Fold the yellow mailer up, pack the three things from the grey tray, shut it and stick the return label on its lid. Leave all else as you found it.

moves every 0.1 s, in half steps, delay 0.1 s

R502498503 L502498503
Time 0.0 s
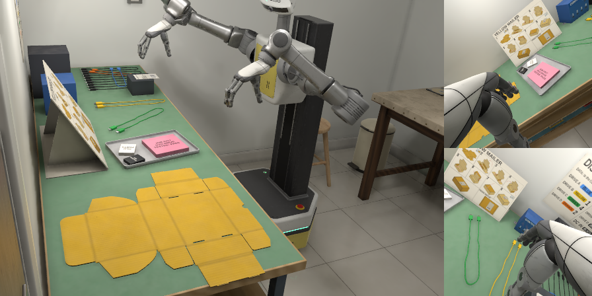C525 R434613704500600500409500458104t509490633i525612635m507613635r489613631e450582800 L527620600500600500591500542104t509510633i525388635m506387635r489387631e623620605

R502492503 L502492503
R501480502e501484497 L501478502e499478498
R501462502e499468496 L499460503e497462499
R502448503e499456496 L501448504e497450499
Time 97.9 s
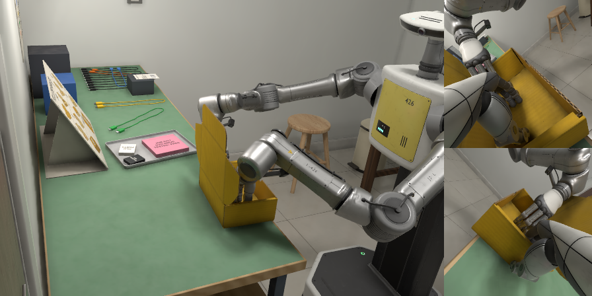C525 R505667545483597482540490409021t518544632i524582635m506581634r489579631e551632645 L527669511499600500530501405050t513483634i525417635m507416635r489416631e613639463

Rt502527487r500498500
Rt502527487 Li500499500m499500500
Rt502527487
Rt501526487r500499500
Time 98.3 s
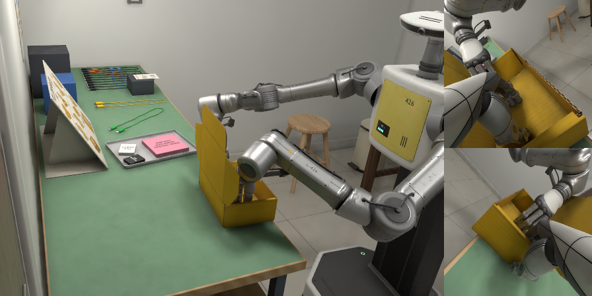C525 R505667545483597482540490409020t518544632i524581635m506580634r488578631e551632645 L527668511499600500530501405049t513482634i525417636m507416636r489416631e613638463

R502496496t501526487 Li500499500
Rt501526487
Rt501526487
Rt501527487r500497499
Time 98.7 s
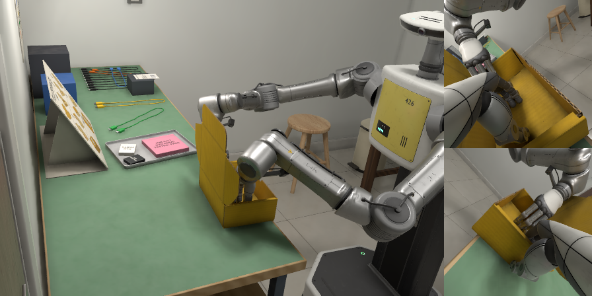C525 R505667545483597482540490409019t518545632i524581635m506579634r488578631e551632645 L527668511499600500530500405049t513482634i525417635m506416635r489416631e613638463

Rt501527487
Rt501527487 Li500498500
Rt501526487r500497500
Rt500526487 Lt500501500
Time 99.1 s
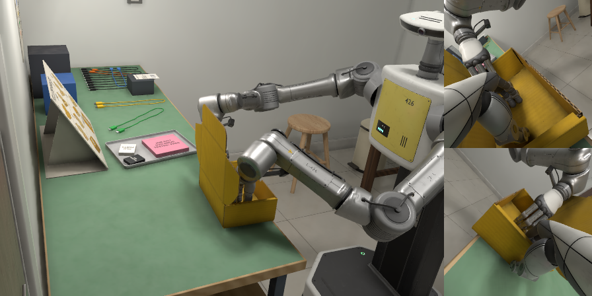C525 R505667545483597482540490409018t518545632i524580635m506579634r488577631e551632645 L527669511499600500530500405049t513482634i525417635m506416635r489416631e613638463

Rt500526487r500498500
Rt500526488m500494499r500501500
Rt500526488 Lm500500501
R504494495t500526488r501500500
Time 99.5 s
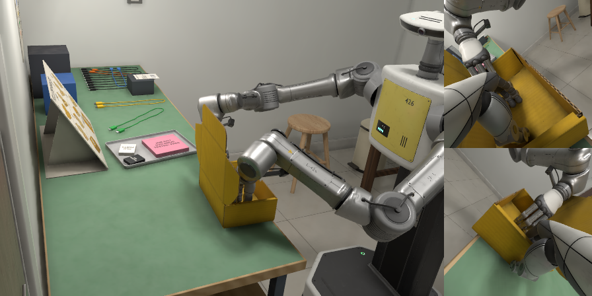C525 R505667545483597482540490409018t518545633i524579635m506578634r488577631e551632645 L527669511499600500530500405050t513482634i525417635m506416635r489416631e613638463

Rt500526487r500497500 Li500498501
Rt500527487i500486497m500493498r500496499
Rt500527487r500496499
R504494495t500528487i499487497 Lm501499500
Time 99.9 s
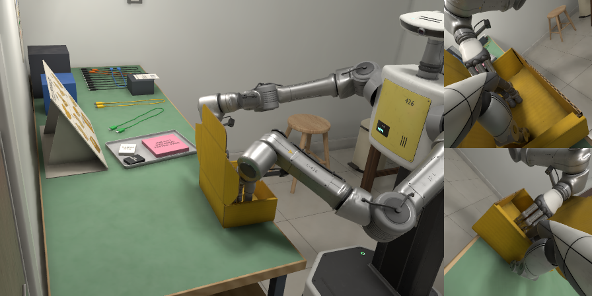C525 R505667545483597482540490409016t518545633i525578635m506577634r489576631e551632645 L527669511499600500530501405049t513482634i525417636m506417635r489416631e613639463

Rt500528486i499489497
Rt499527487 Lt500499500i500497500
Rt499527487r500499500
Rt499527487
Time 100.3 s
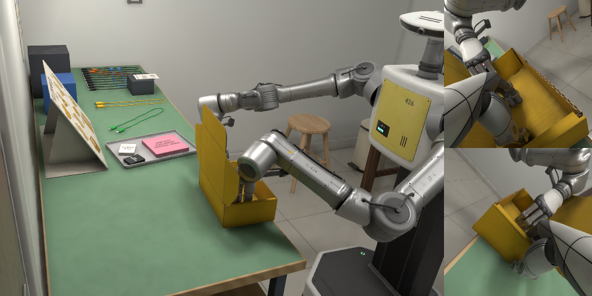C525 R505667545483597482539490409013t518546633i525576634m506576634r489575630e551632645 L527669511499600500530501405050t513482634i525417635m507416635r489416631e613639463

Rt499526487i499491498
Rt499526487 Lm499500501
Rt499526487
R504494495t499526487
R502494496t498526487
R502494499t499527487i499489498m500494499r500497500 Li500497501
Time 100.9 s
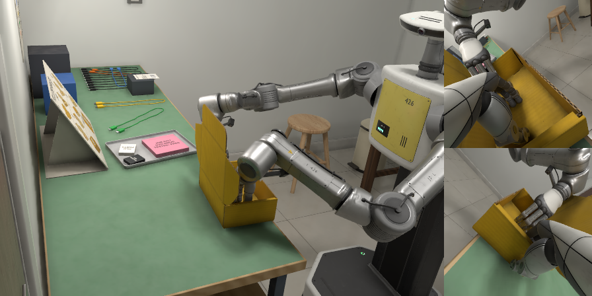C525 R505667545483597483540490409013t518547633i525576634m506576634r489575631e551632645 L527669511499600500530500405050t513482634i525417635m507416635r489416631e613639463

R503492501t498527487
Rt498526487r500496499
Rt498527487i499488497m500493498r500496499
Rt498527487r500496499
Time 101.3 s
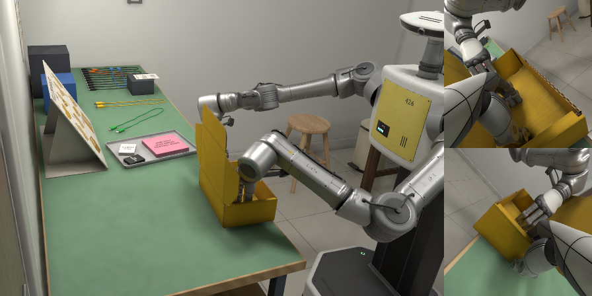C525 R505667546483597482540490409010t518549633i525575635m507575634r489574631e551632646 L527669510499600501530501405050t513482634i525416636m507416636r489416631e613639463

Rt498527487
Rt498527486i499489497
R504492495t497527487m499495499r500497499 Lt500499501
Rt497526487r500497499 Li500496500
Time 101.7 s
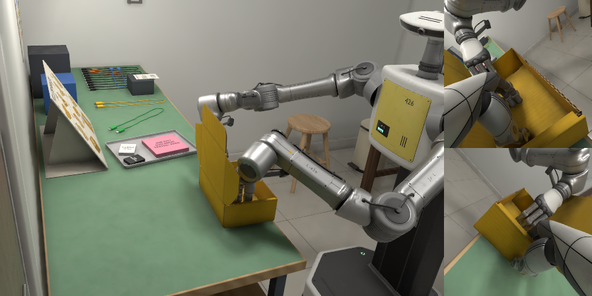C525 R505667546483597483540490409005t519551632i525571634m507572634r489572630e551632646 L527669511499600501530501405050t513482634i525417636m506416636r489416631e613639463

Rt497526487
R504494495t497527486m500494499
R505494497497500507500t497527486 Lm499500500
R508496497493500517500t497528486i499490497m500494498
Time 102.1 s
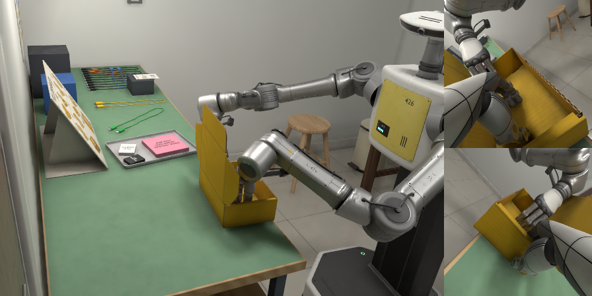C525 R505667546483597482540490409004t519551633i525571634m506571634r489571630e551632646 L527668511499600500530500405050t513482634i525416636m506416636r489416631e613638463

R509496496491500526500t496528486
R509498496492500527500t496528486 Li500498500
R509498496491500526500t496528485 Li500499500
R510500498491502526500t496528485 Lm501500500
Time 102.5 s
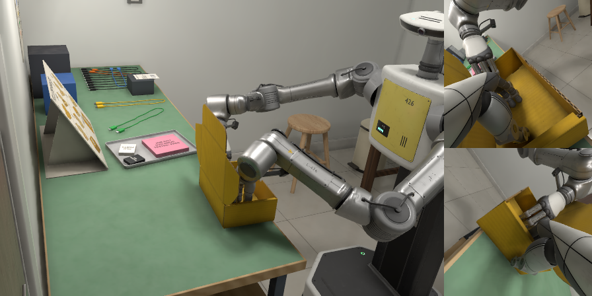C525 R505667546468592478541493409004t519551633i525571634m507571635r489571630e553635651 L527668511499600500530500405050t513482634i525415635m506416635r489416631e613638463

R510502498489502530500t496528485
R510504498487500534500t496528485 Lt500500499
R510510498486498532500t495528485
R510516498488498528500t495528485 Li499500500
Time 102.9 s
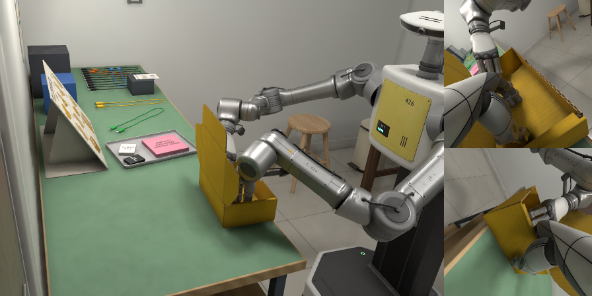C525 R505667546450582473541494409004t519551633i525571634m507571635r489571630e557641657 L527669511499600500530500405050t513482634i525415635m506416635r489416631e613638463

R508520497490500524500t495528485i499491498
R508526497492500520500t503530484i498488496m500493497r500497500
R508530497493498522500t503530484 Lt500499501
R508534497493496522500t503530484 Li500501501m500499501
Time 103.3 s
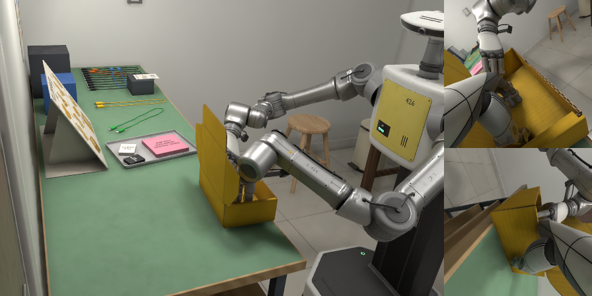C525 R506667546440573468541494409004t519551633i525571634m507571635r489571630e561646660 L527669511499600500530501405050t513482633i525415635m506417635r489416631e613639463

R506534498493496522500t504530484r500496499
Rt504531484
R506534498t504531484
Rt504531484 Li500501500
Rt504531484
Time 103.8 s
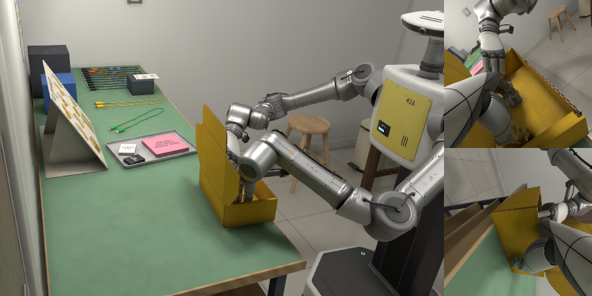C525 R506667546439572468540494409004t518550634i525570634m507571635r489571631e562647660 L527668510499600500530501405050t513482634i525415636m506417636r489416631e613639463

R503524498498494511500t504531483 L500500500
R501510497503494498500t504531483 L499476503i500502500
R490502500502494496500t504531484 L494450509500498500500
R476502504499494503500t504530484 L489430515500496500500i500500499
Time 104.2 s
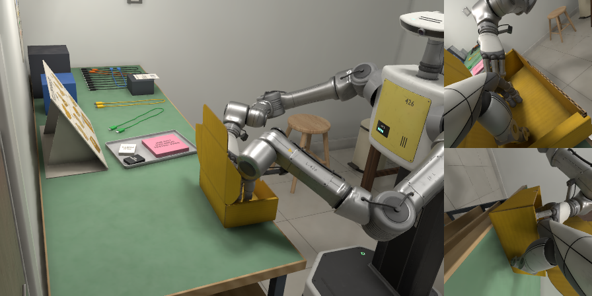C525 R506667546444577469542494409004t519551633i524571634m507571634r489571631e560645660 L527666511500600500531500405049t513482634i525417636m507416636r489416631e613638463

R464502508499494506500t503529484i499486496 L486426519500494500500t500501500i500499500
R460502509499492506500t503527485m499492497 L485428520500494500500i500499500m500500499
R460504509498492504500t503527485 L485432520500494500500
R460502509499494503500t503527485i498484495 L484434519500494500500
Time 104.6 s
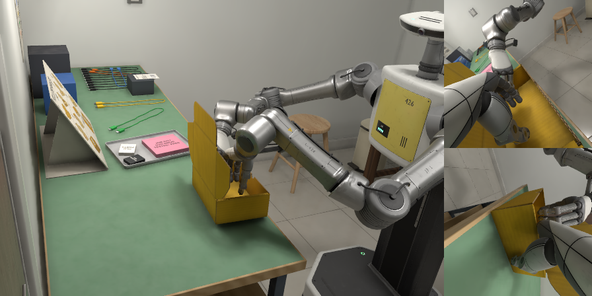C525 R499667547444576467546495411004t519553633i525573634m506572634r489571631e558640659 L523651515500600500534500406050t513482634i525416636m507416635r489416631e608630465

R470502506499496503500t503527485 L490452514500494500500
Rt503527485 L496478505
Rt503527485
Rt503527485
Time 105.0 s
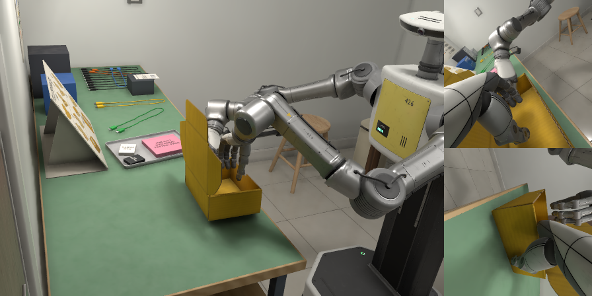C525 R494667548445576465548494412003t519553633i524573634m506571634r489570631e556638658 L521643517500600500537500407050t513482634i525416636m506416635r489416631e605625467

Rt502527485 L503500501
Rt502527485
R503498501500500500500t502527485
Rt502526485
Rt502527485
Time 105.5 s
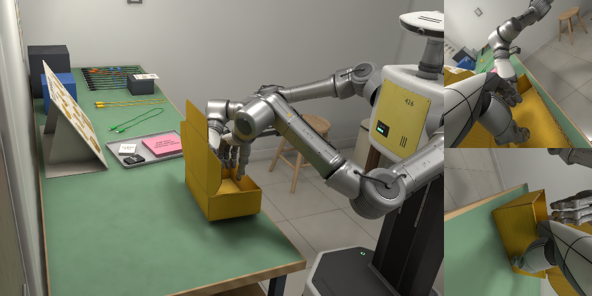C525 R494667548446577466548495412003t519553633i524573634m506571634r489570631e556637657 L521643517500600500537500407050t513482634i525416636m506416635r489416631e605625467

Rt502527485
Rt502527486
Rt501515493i499491498m500496499r500498500 Lt500503500i500497500m500497500r500497500
Rt500501500i500499500m500499500r500499500 Lt499507500i500493500m500494500r500493500
Rt500499500i500501500m500501500r500501500 Lt499509500i500491500m500491501r500491500
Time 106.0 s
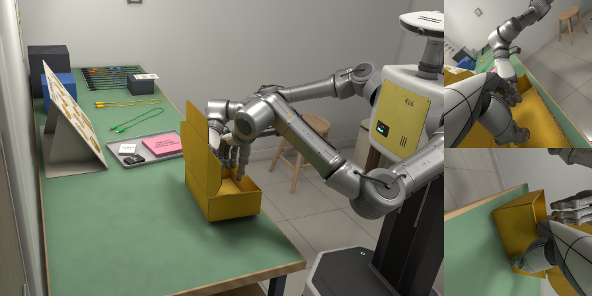C525 R494667548445576466548495412004t519552633i524573634m506572634r489570631e556637658 L521643517500600500537500407053t513483634i525415636m507414635r489414631e605625466

Li500493500r500493500
Rt500500499i500501500m500501500r500502500 Lm500496500
Ri500502500m500501500
Rt500497499i500505500m500505500r500504500
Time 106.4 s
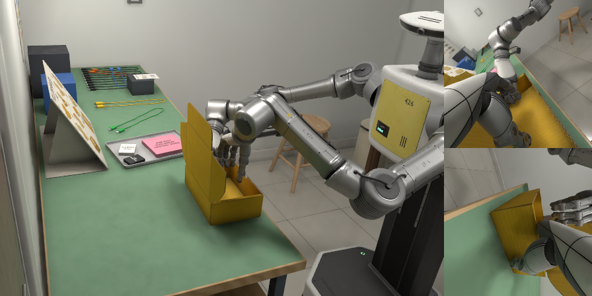C525 R494667548445576466548495412008t518549633i524574634m506573634r489572631e556637658 L521644517500600500537500407069t512491634i525407636m507406636r489406631e605625467

Rt498486500i500509501m500509500r500508500
Rt496476500i500512501m500512501r500511500
Rt496474501i500513501m500512501r500512500
Rt497480500i500513500m500512500r500511500
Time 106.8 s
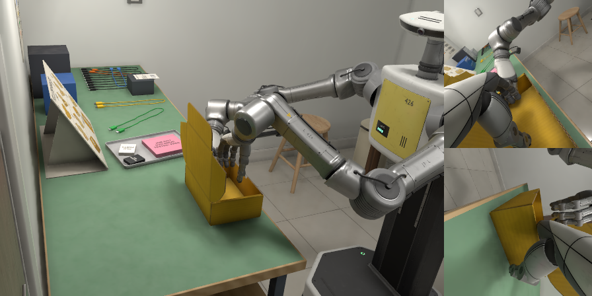C525 R494667548445576465548495412036t516533633i524585635m506584635r489582631e556638658 L521644517500600500537500407069t512491634i525406636m507406635r489406631e605625467

Rt498485501i500512500m500511500r500511500
Rt498488500i500512500m500511500r500511500
Rt498488500i500512500m500511500r500511500
Rt498489500i500511500m500511500r500511500
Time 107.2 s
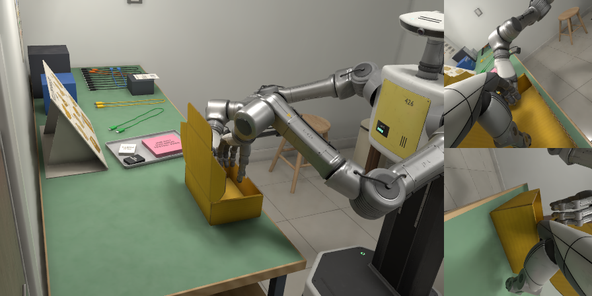C525 R494667548445576465548495412071t512513634i524601636m506598635r489596631e556638658 L521644517500600500537500407069t512491634i525406636m507406635r489406631e605625467

Rt498489500i500509499m500511500r500511500
Rt498489500i500509497m500511499r500509500
Rt498489500i500513494m500511497r500511499
Rt498489499i500513493m500511495r500511497
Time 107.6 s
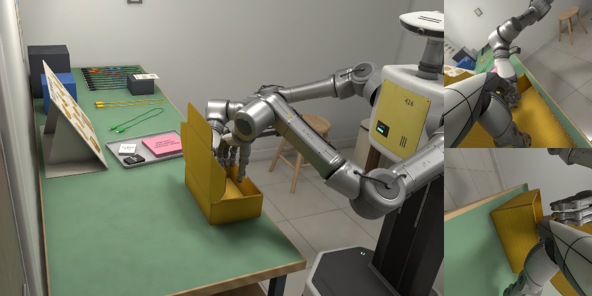C525 R494667548445576465548495412097t510498634i524612635m506612635r489609631e556638658 L521644517500600500537500407069t512491634i525406636m507406635r489406631e605625467

Ri501510495m500507497r500508497
Ri501507495m500502499r500502499
Ri501505497
R504486499502502496500i500502498m500498501r500497501 L520496491501500502500
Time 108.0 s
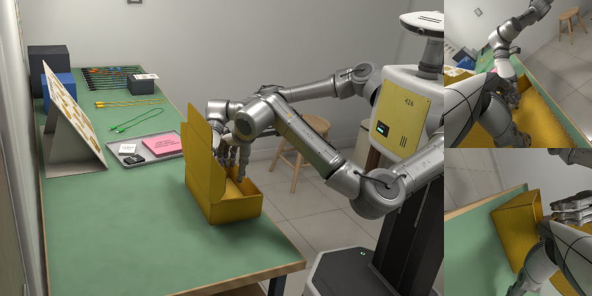C525 R494667548445576465548495412104t509490633i525622630m506620631r489618629e556638658 L521644517500600500537500407069t512491634i525406636m507406635r489406631e605625467

R510460500510506486500i500497501m500497501r500497501 L553492471503496501500
R516434499516508477500i500495502m500497502r500497502 L582490453503494501500
R520420498519510472500i500495502m500497502r500497502 L596486445504492502500
R522420500518510470500i500496502m500497502r500498501 L596488448503492501500
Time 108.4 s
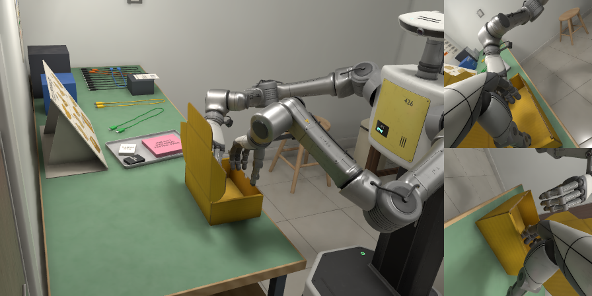C525 R496658548454585474544496410104t509489633i525620631m506617633r489615631e553632656 L533642511499600501540502408069t512491634i525406636m507406635r489406631e612628459

R519422504517510469500m500497501 L593488448503492501500
R516432520517508469500i500497501m500497501 L591488449502494499500
R518446551517502471500i500497502 L594488449503494498500
R519462580515498475500i500497502 L594488449503492498500
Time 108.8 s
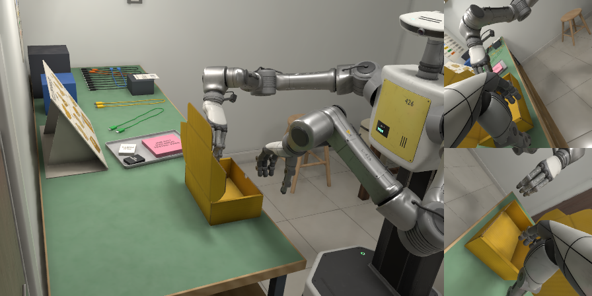C525 R500644551472595487537499407104t509489633i525616632m506613635r489613631e549618651 L552640500497600503545504411069t512491634i525406636m507406635r489406631e629632445

R517478598511494480500i500497502 L594488449504492499500
R514490607507490483500 L594488449503492501500
R513496610506488484500 L592488451502494499500
R512496609506490484500e518486553 L592488451503494498500
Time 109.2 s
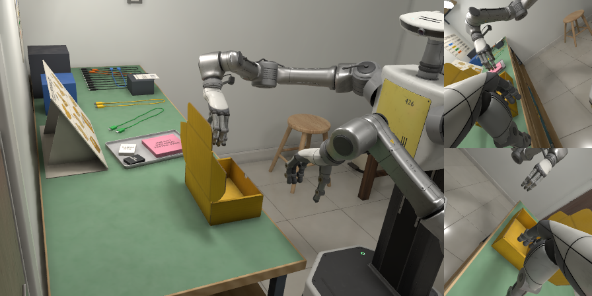C525 R504640572485599493542500409104t509489633i525613635m506613635r489613631e550613660 L571638489495600505550506414069t512491634i525406636m507406635r489406631e650633435

R514496607506490484500e517482549 L593488448503492498500
R514496607509490484500 L593488448503492501500
R514496607509488484500 L593488448503494501500e603490487
R510496588505490487500 L576490459502494499500
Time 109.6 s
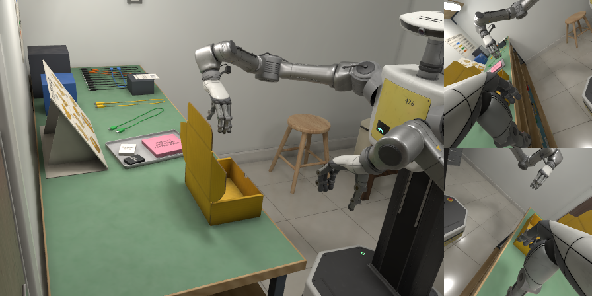C525 R507639594496600497548499412104t509489633i525613635m506613635r489613631e555610672 L590635479494600506555509417069t512491634i525406636m507406635r489406631e673631429

R504498548 L543494478
R501502516
hold
hold
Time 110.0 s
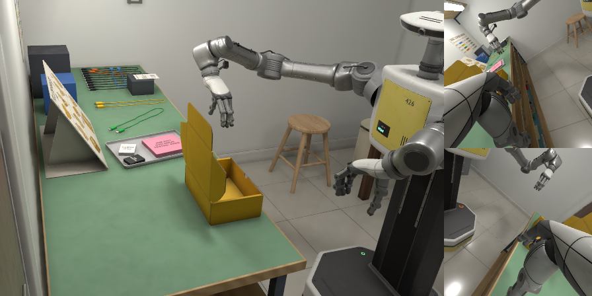C525 R508639603501600498551498414104t509489633i525613635m506613635r489613631e557609677 L597635475494600507557509418069t512491634i525406636m507406635r489406631e685630428

hold
hold
R504496502 L503498501
R503496505 L503498501
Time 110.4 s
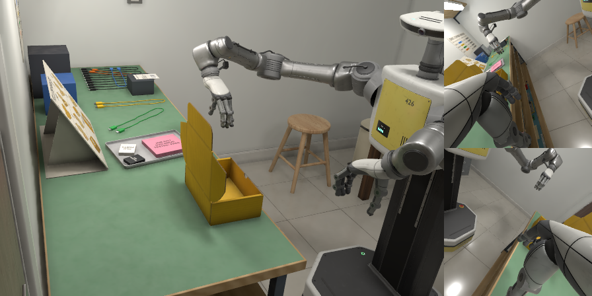C525 R508639603501600498551498414104t509489633i525613635m506613635r489613631e557609677 L597635475495600507557509418069t512491634i525406636m507406635r489406631e684630428

hold
L503498501
hold
hold
B504497501
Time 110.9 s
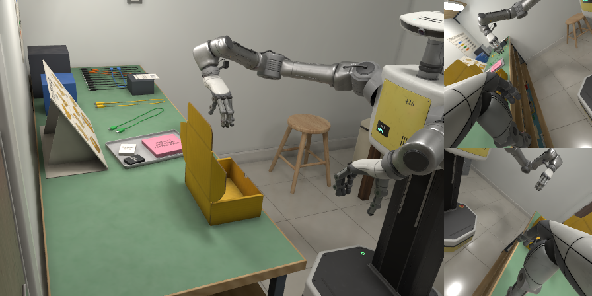C525 R509639603501600498551498414104t509489633i525613635m506613635r489613631e557608677 L597635474495600507557509418069t512491634i525406636m507406635r489406631e684630428

B512490504
B524480507
B534472510
B542465512
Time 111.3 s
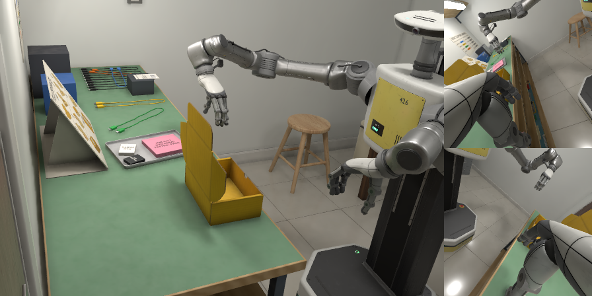C525 R501638603500600498552499415104t509489633i525613635m506613635r489613631e550609678 L592635476494600507558509419069t512491634i525406636m507406635r489406631e680630430

B546462513
B548461514
B547462514
B542465512
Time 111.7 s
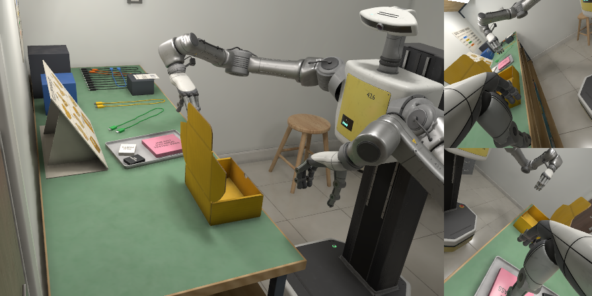C525 R476639605501600498556498417104t509489633i525613635m506613635r489613631e524609681 L571635481495600507561509421069t512491634i525406636m507406635r489406631e663630438

B534471510
B525479507
B514489504
R508494497
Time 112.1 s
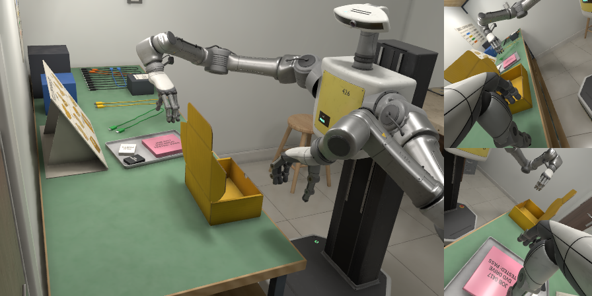C525 R459639606501600498558498418104t509489633i525613635m506613635r489613631e503608683 L558635484495600506563508423069t512491634i525406636m507406635r489406631e650629444

hold
hold
hold
hold
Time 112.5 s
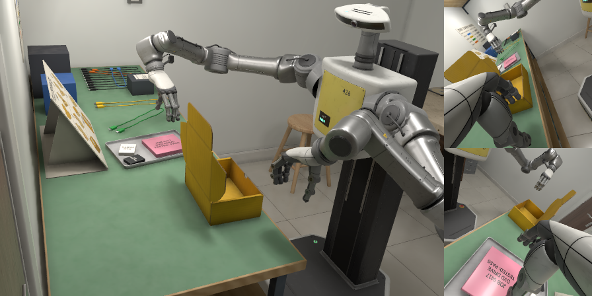C525 R460638605501600498558498419104t509489633i525613635m506613635r489613631e502608683 L559634484494600506563509423069t512491634i525406636m507406635r489406631e649629444

hold
hold
R503504501i500501500m500501500r500501500
R502542496t500496498i500504498m500504498r500505498
